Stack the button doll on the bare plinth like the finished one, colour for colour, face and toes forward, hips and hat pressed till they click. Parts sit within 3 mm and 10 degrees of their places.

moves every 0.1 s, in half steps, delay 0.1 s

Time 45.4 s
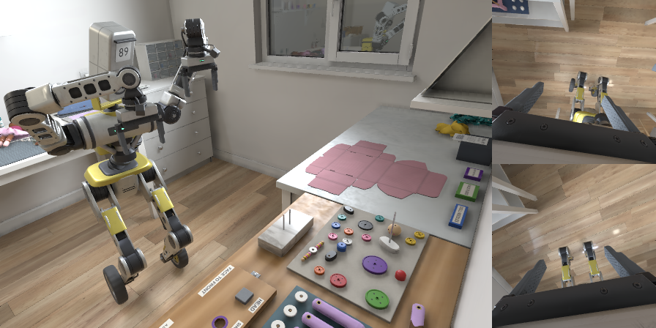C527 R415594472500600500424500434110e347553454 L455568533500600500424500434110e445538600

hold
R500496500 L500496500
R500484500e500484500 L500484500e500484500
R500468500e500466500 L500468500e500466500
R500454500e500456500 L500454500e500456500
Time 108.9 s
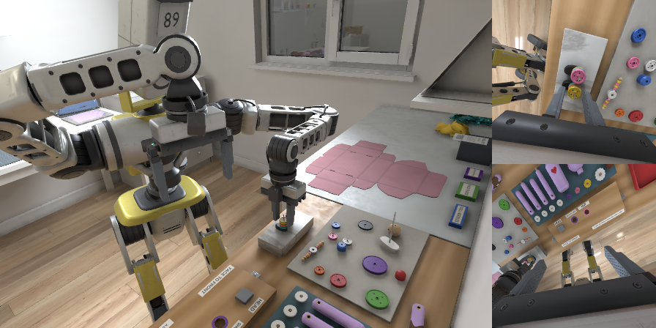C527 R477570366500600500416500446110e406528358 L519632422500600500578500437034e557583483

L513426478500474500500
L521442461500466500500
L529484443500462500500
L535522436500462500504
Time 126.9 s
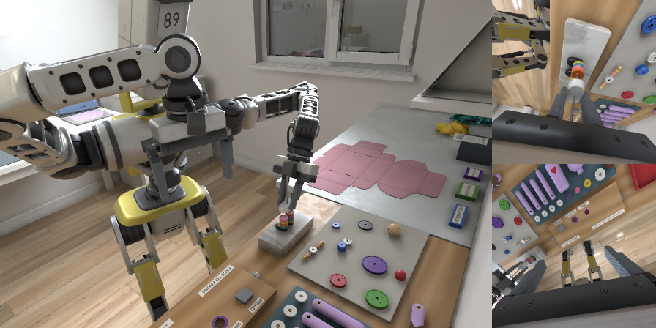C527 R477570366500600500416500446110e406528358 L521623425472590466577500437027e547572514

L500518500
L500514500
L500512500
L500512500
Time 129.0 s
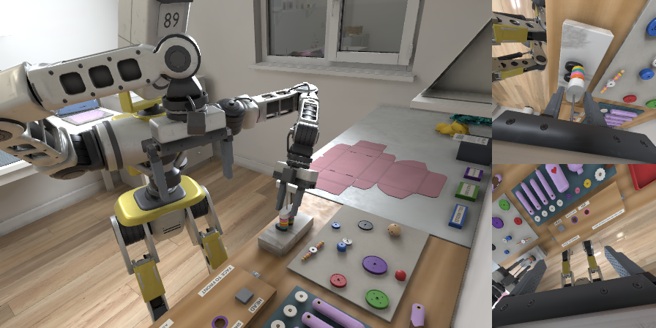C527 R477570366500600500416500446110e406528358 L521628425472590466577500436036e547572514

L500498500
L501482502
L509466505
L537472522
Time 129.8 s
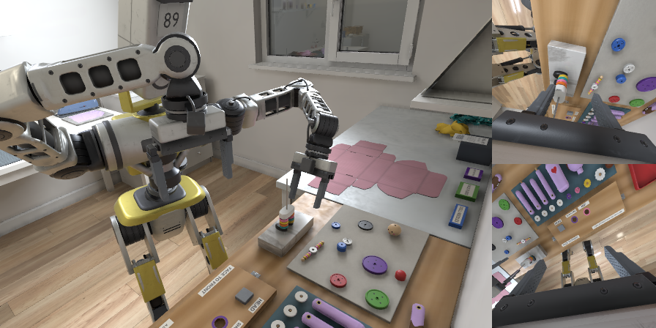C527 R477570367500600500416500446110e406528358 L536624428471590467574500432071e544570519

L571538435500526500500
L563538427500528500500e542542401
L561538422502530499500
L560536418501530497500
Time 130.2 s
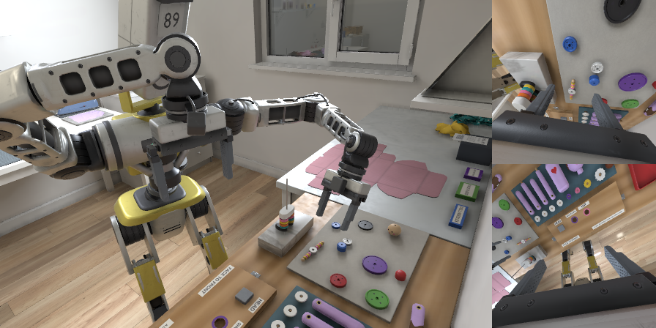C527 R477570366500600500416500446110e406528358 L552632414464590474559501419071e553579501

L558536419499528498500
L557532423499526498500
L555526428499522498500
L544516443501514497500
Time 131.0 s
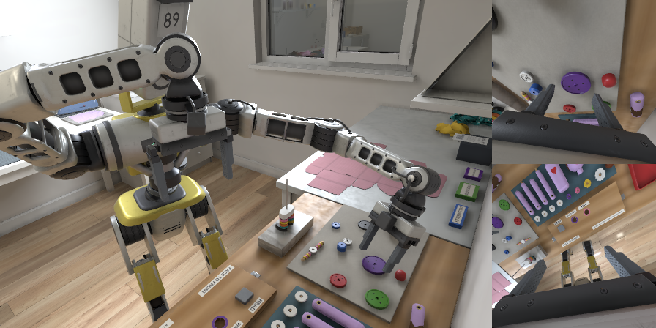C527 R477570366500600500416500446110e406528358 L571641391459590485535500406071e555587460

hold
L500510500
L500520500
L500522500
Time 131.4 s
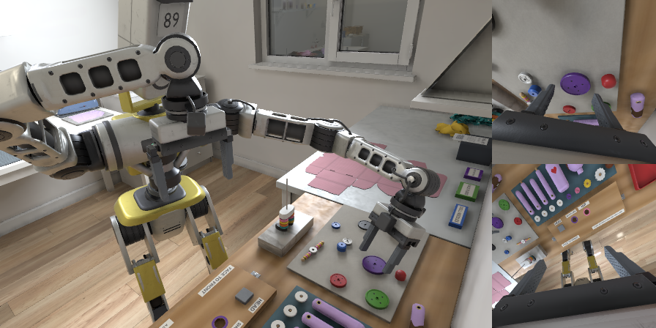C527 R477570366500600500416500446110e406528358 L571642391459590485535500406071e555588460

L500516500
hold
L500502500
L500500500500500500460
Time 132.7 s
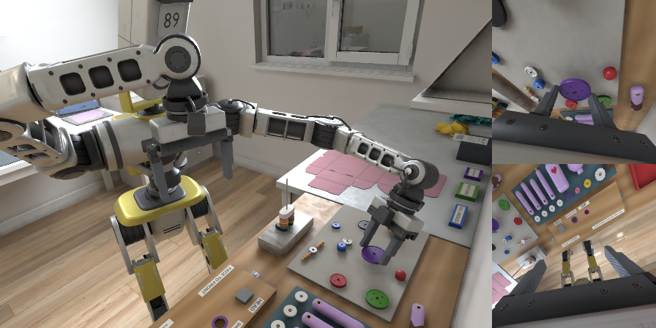C527 R477570366500600500416500446110e406528358 L569635392459590485535500406056e556586463

L450422535
L443428540
L439432542
L435434543
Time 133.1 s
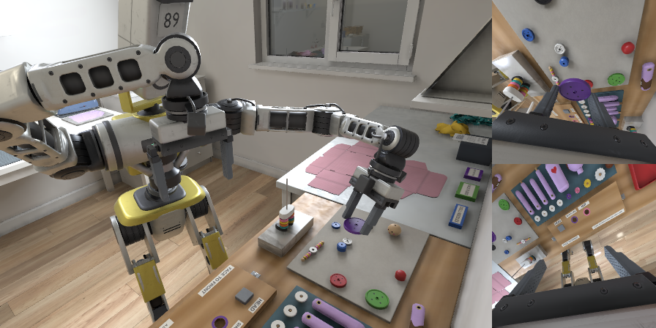C527 R477570366500600500416500446110e406528358 L558619400460590484535500406056e558581475

L434438546
L432440547e497474551
L429444548
L427450549
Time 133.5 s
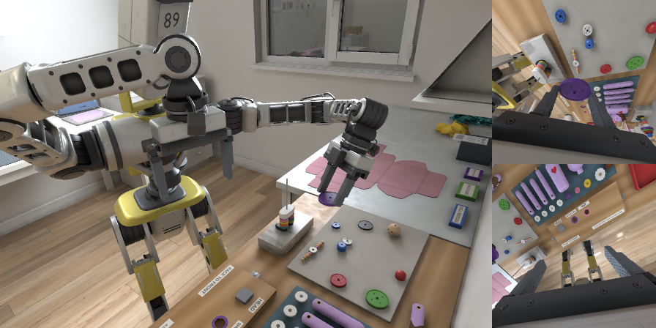C527 R477570366500600500416500446110e406528358 L543605410460590484535500406056e557576486

L426456551
L428466551
L431478547
L446492537
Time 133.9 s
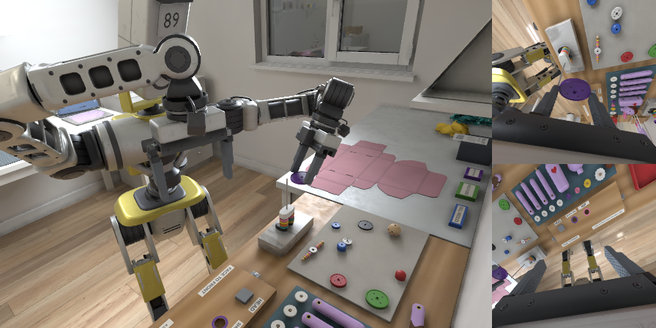C527 R477570366500600500416500446110e406528358 L527597421460590485535500406056e555573495

L464500523
L483504511
L494502502
hold
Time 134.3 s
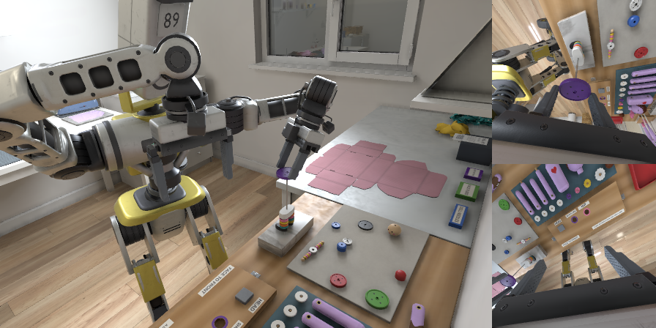C527 R477570366500600500416500446110e406528358 L521597425459590485535500406056e554573500

hold
L500510500
L500520500
L501524502
L501526502
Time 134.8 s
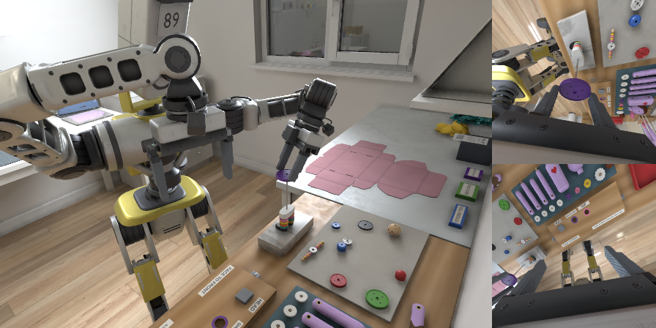C527 R477570366500600500416500446110e406528358 L521600425459590485535500406056e553573501

L500538500
L500552500
L500560500
L500564500
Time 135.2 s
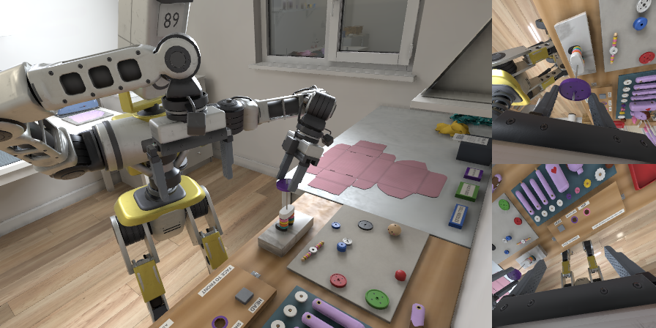C527 R477570366500600500416500446110e406528358 L521607425459590485535500406056e552574503

L500562500
L500556500
L500542500
L500526500
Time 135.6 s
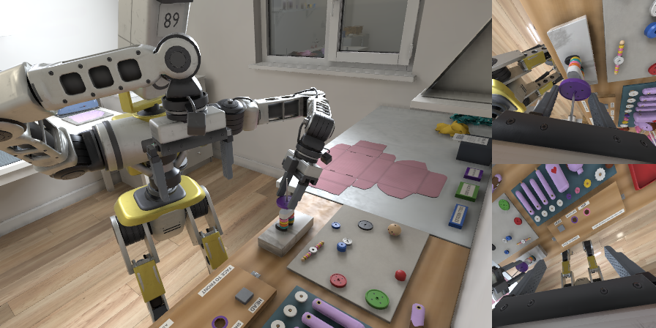C527 R477570366500600500416500446110e406528358 L521621425459590485535500406056e552576505

L500512500
hold
hold
L500500500500500500510
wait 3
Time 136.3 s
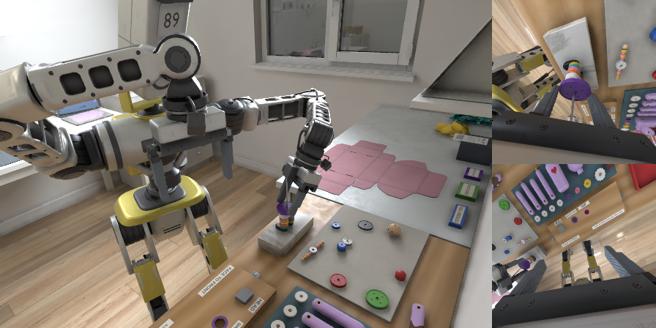C527 R477570366500600500416500446110e406528358 L521624425459590485535500406056e552576505

hold
hold
L503496501
L512482502
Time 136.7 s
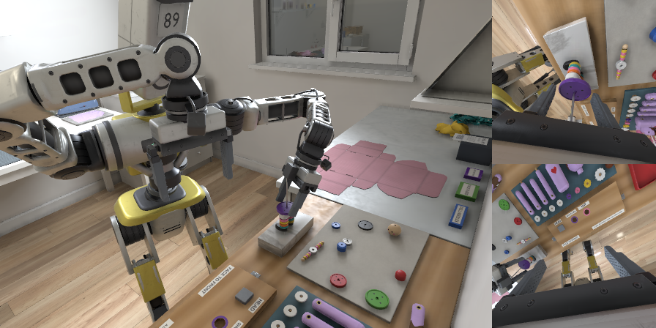C527 R477570366500600500416500446110e406528358 L521624425459590485535500406066e552576505

L525470498
L549476476500498500500
L570490450500496500495
L573510430500492500500e522510437
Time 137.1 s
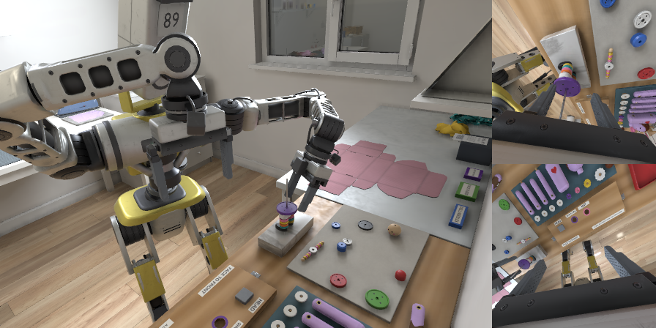C527 R477570366500600500416500446110e406528358 L531620420459590484537500407061e553577501

L566526417500486500500e519516430
L559536410500482500500e516520427
L553544407500480500500
L551546406499478498500
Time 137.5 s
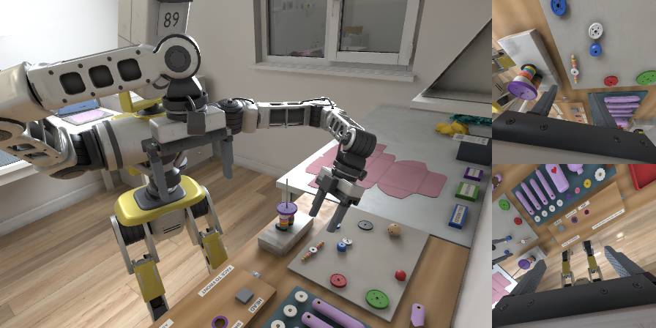C527 R477570366500600500416500446110e406528358 L543625404460590480546501411061e556580489

L548546405499476498500
L548546405499476498500
L546544406499478498500
L547540408499480498500
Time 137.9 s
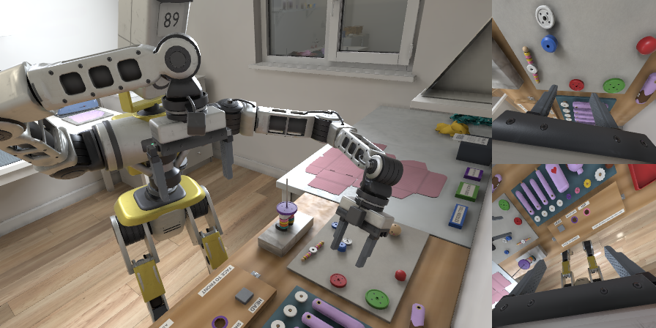C527 R477570366500600500416500446110e406528358 L553635384464590474560501420061e557585471

L545532413499484498500
L537520431499488498500
L527510455499492498500
L516504476
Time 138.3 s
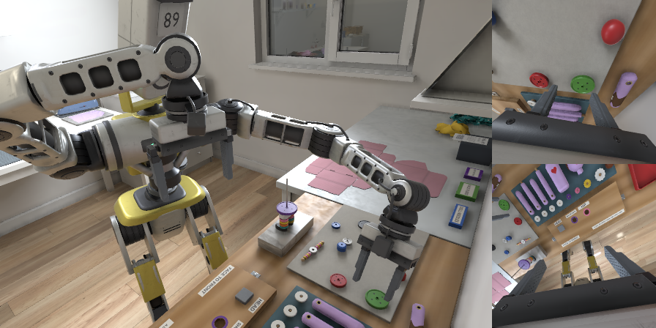C527 R477570366500600500416500446110e406528358 L562640368467590471568501426061e553588452

hold
hold
hold
L501514502
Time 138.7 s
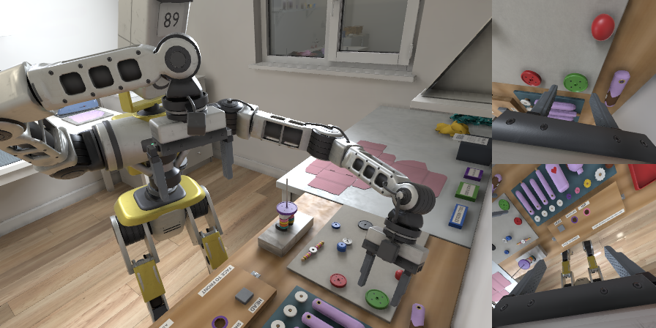C527 R477570366500600500416500446110e406528358 L563641366468590470568500427061e551588448

L501524502
L500522500
L500514500
L500508500
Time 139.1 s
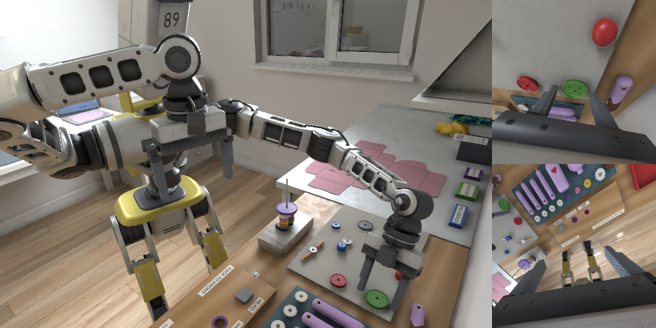C527 R477570366500600500416500446110e406528358 L564644366468590470568500427061e551589448

hold
hold
L500500500500500500460
L500500500500500500460
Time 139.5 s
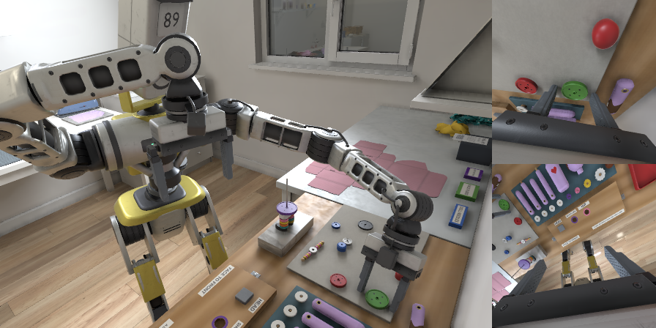C527 R477570366500600500416500446110e406528358 L564645366468590470568500427056e551589448

L500500500500500500460
L500500500500500500490
L500498500500500500490
L497480503500500500490
L493458509
L482436525500502500500
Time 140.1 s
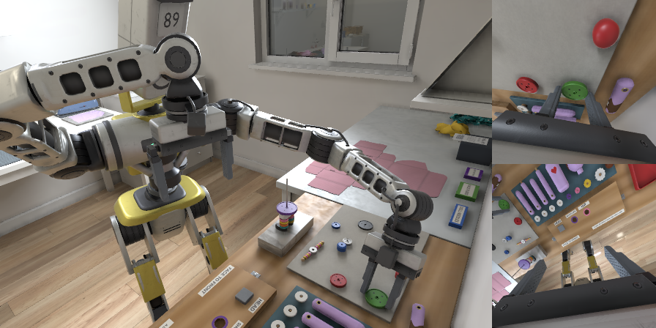C527 R477570366500600500416500446110e406528358 L563644366468590470568500427045e551589448

L470422542500504500500
L460420557500504500500
L455424565501504502500
L452428569501506502500
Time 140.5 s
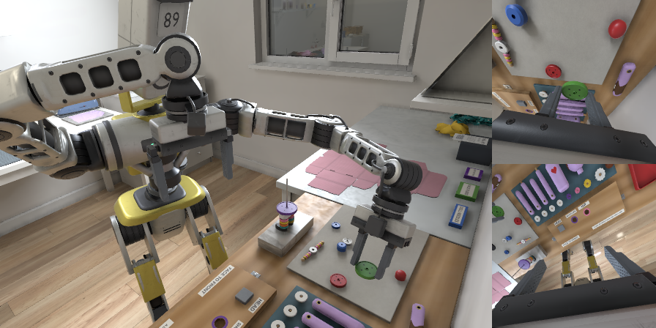C527 R477570366500600500416500446110e406528358 L556626376468590471567499426045e557582464

L449432570501506502500e510470567
L447436573501506502500
L446438575501506502500
L444442576501506502500
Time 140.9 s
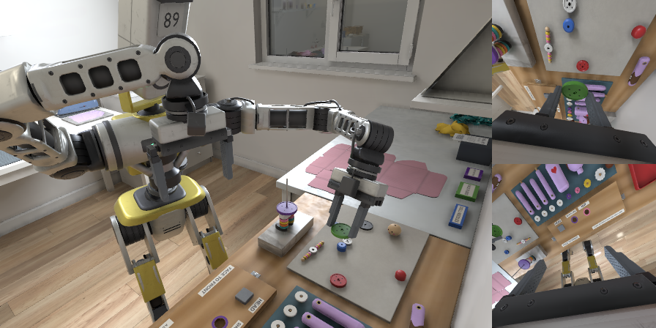C527 R477570366500600500416500446110e406528358 L546613390467590472564499423045e558578476

L445444578501506502500
L444450581501506502500
L442456581501506502500
L440466582
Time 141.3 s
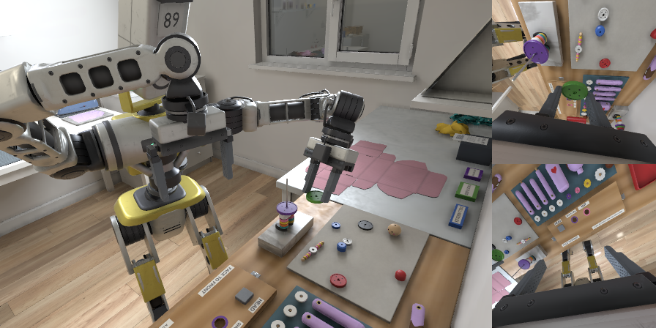C527 R477570366500600500416500446110e406528358 L534602406466590473561499421045e556574490

L443476577501504502500
L456490561
L471500540
L486504519501502502500
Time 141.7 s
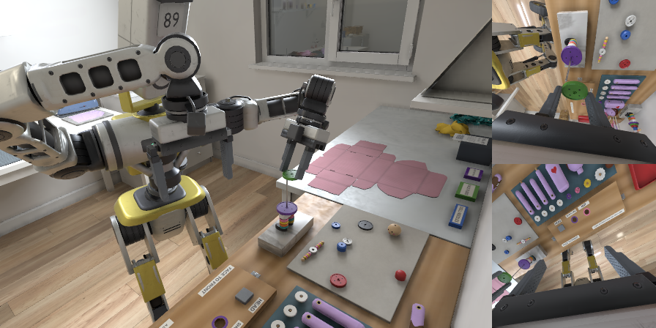C527 R477570366500600500416500446110e406528358 L523596422465590474559499419045e552572504

hold
L500500500
hold
L500502500
L501512502
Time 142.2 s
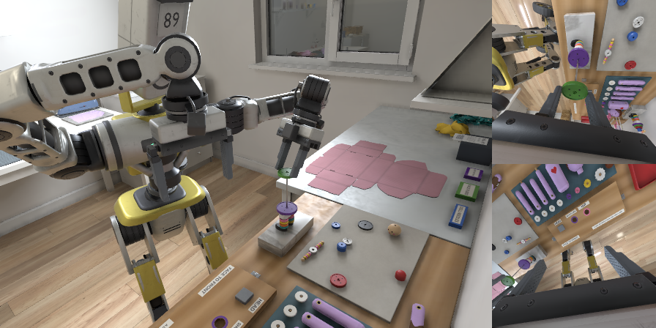C527 R477570366500600500416500446110e406528358 L521597425464590474558500419045e551572506

L501522502
L501530502
L500538500
L500554500
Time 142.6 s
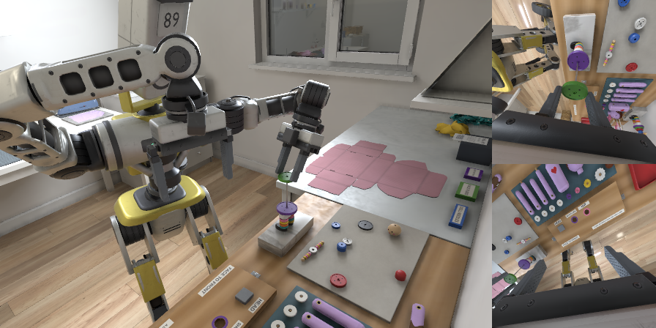C527 R477570366500600500416500446110e406528358 L521601425464590474558500419045e550572508

L500568500
L503572501
L501568502
L500550500
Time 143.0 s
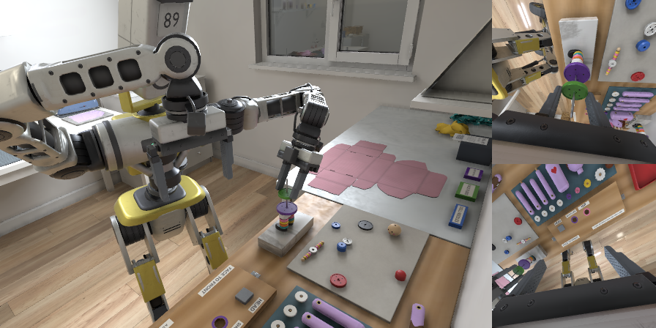C527 R477570366500600500416500446110e406528358 L521617425464590474558500419045e549573511

L500530500
L500514500
hold
hold
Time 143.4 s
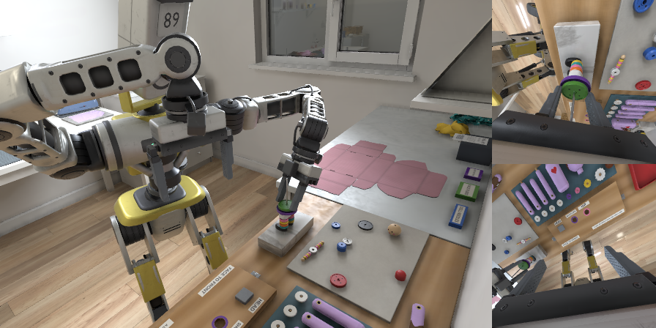C527 R477570366500600500416500446110e406528358 L521623425464590474558500419045e549574511

hold
L500500500500500500511
hold
hold
hold
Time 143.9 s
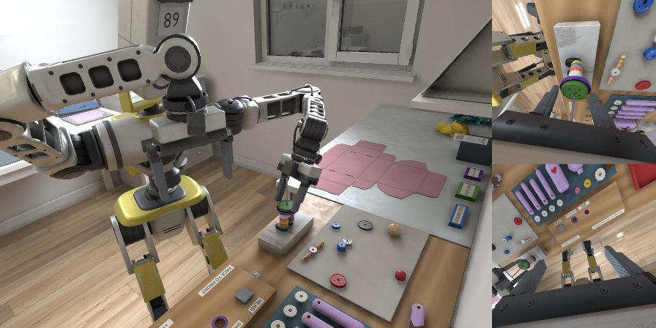C527 R477570366500600500416500446110e406528358 L521623425464590474558500419056e549574511

L505494502
L514486507
L534482510
L561488508501500497500
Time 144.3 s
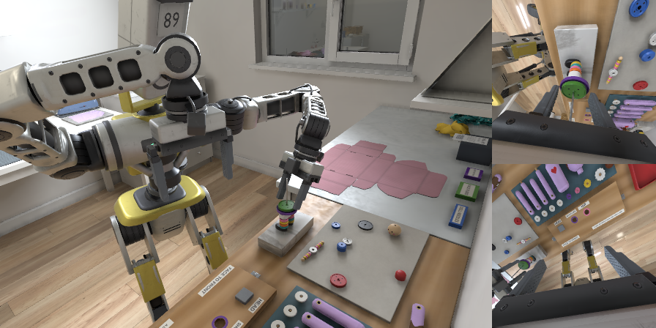C527 R477570366500600500416500446110e406528358 L523621426464590474558500419056e548573512

L573500488504500494495
L565512452509500490500
L549522424513500484500e543522403
L533528411513500480500e539518387
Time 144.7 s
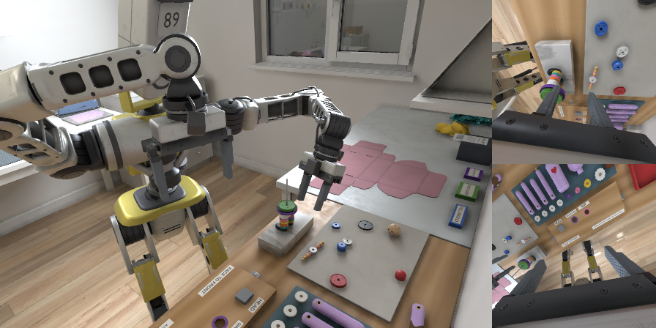C527 R477570366500600500416500446110e406528358 L538622418470593480558501419051e553576501

L522530409513500478500
L517534409514500477500
L514538410514500477500
L512542413515500479500
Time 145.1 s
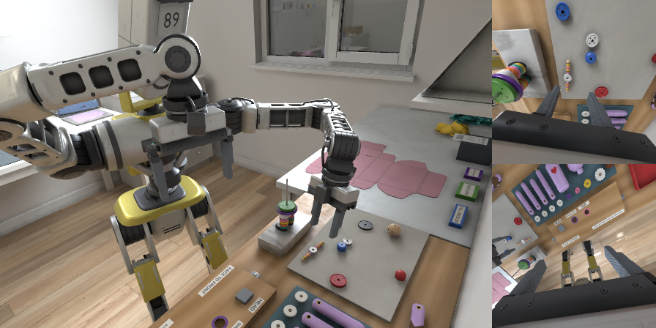C527 R477570366500600500416500446110e406528358 L543628401484598489558501419051e557579482

L513544419513500480500
L515546425510500483500
L515542440506500487500
L512536461504500490500
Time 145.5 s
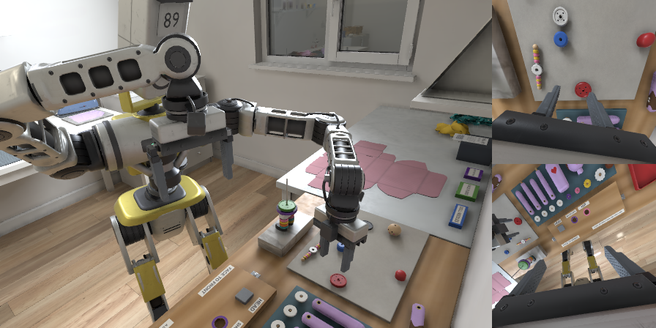C527 R477570366500600500416500446110e406528358 L546638384496600499558501419051e556582459

L506522478
L503510490
hold
hold
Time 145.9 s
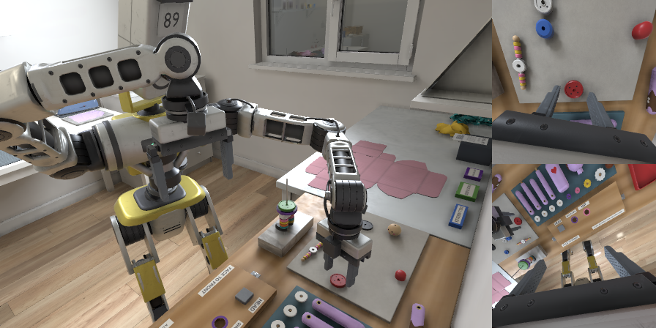C527 R477570366500600500416500446110e406528358 L547642380500600500558500419051e553584452

hold
L501512502
L499522503
L501522502
L500514500
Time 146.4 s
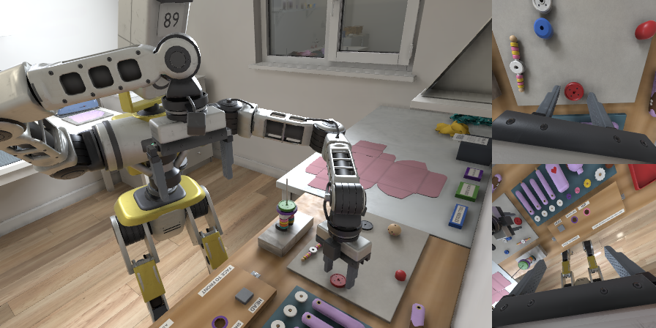C527 R477570366500600500416500446110e406528358 L547644381500600500558500419051e553585452

L500508500
hold
hold
L498500501500500500460
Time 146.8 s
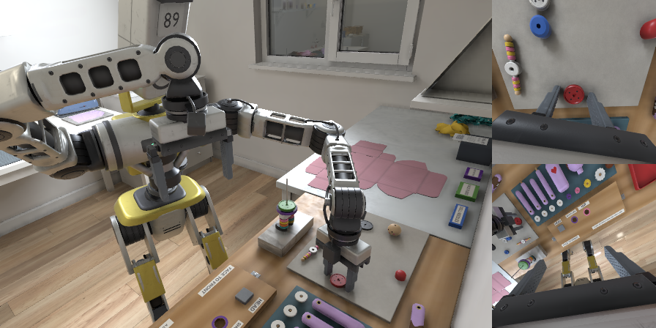C527 R477570366500600500416500446110e406528358 L547646381500600500558500419051e553586452

L500500500500500500460
L500500500500500500463
hold
L500496500
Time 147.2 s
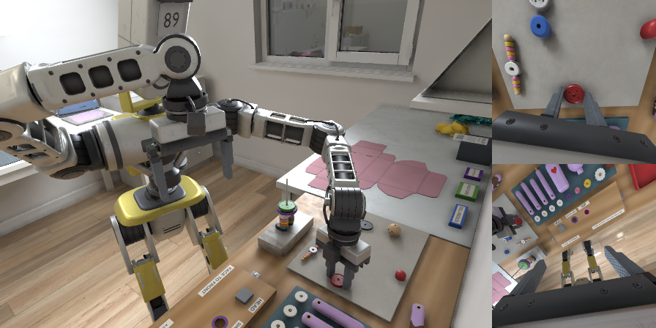C527 R477570366500600500416500446110e406528358 L547646381500600500558500419037e553586452

L500480500
L499458503
L493432514
L486414525
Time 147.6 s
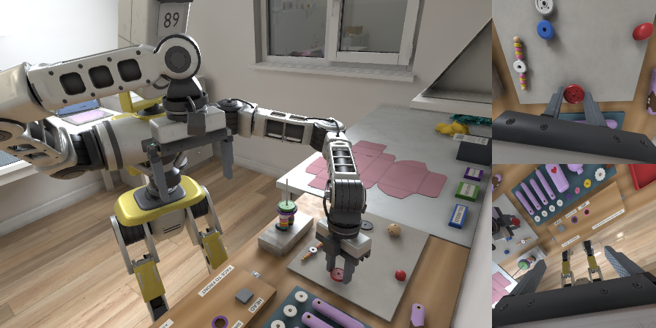C527 R477570366500600500416500446110e406528358 L547638382500600500558500419037e554582454

L479408539
L472412548e512458534
L469418556
L467422563
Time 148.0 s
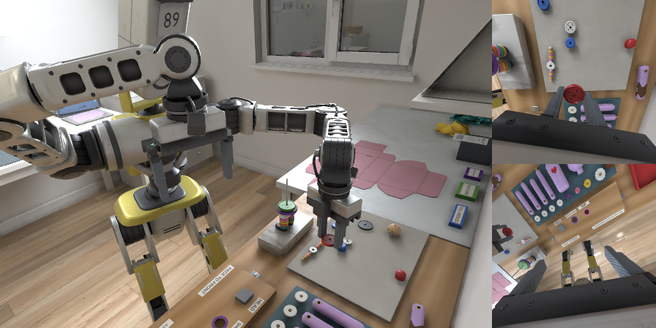C527 R477570366500600500416500446110e406528358 L542620390500600499558499419037e556576459

L463428569
L460432572
L458440577
L457448580
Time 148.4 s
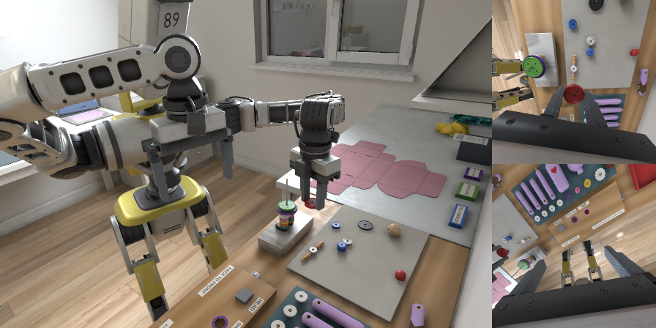C527 R477570366500600500416500446110e406528358 L532604407501600499558499419037e558569472

L455460581
L456472578
L467490563
L478502541
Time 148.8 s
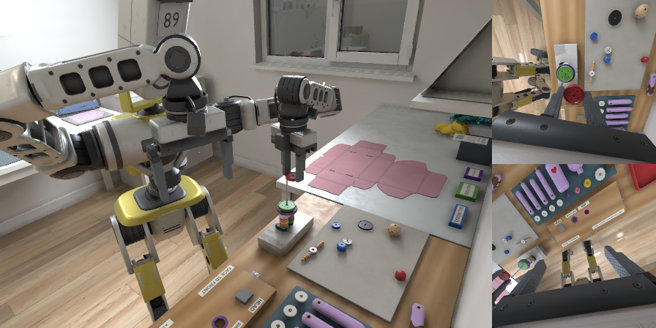C527 R477570366500600500416500446110e406528358 L524597423501600500558499419036e557567482

L489504520
hold
hold
hold
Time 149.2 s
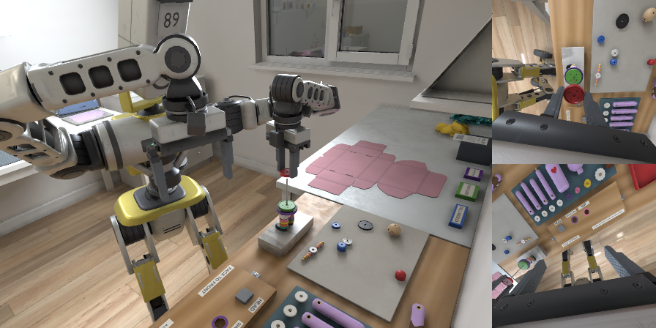C527 R477570366500600500416500446110e406528358 L522598426500600500558500419036e557568484

L498512501
L498524501
L500528500
L500530500
